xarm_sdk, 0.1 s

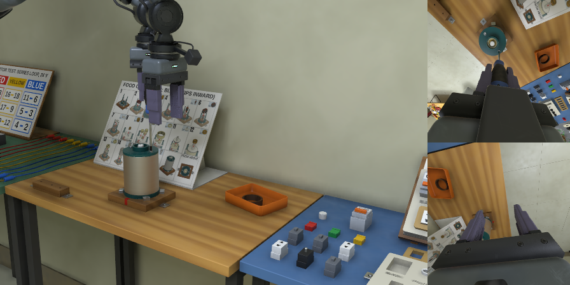R 384 -277 288, 1 0 -100, -93 -37 -1, 62. L 447 -73 294, 0 1 -100, 88 -47 -1, 30. Base. Camera -109 -1184 514, 54 80 -27, 83 -56 1
right.set_servo_cartesian([383.5, -276.6, 288.2, -179.7, -0.2, -68.3])
right.set_gripper_position(560)
left.set_servo_cartesian([447.5, -72.7, 293.9, -179.5, -0.7, 61.8])
left.set_gripper_position(270)
base.move(0.0, 0.0, 0.0)

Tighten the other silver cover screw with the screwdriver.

right.set_servo_cartesian([383.4, -276.5, 288.2, -179.8, -0.3, -68.3])
left.set_servo_cartesian([447.2, -72.6, 292.0, -179.5, -0.7, 33.5])
left.set_gripper_position(5)
base.move(0.0, 0.1, 0.0)
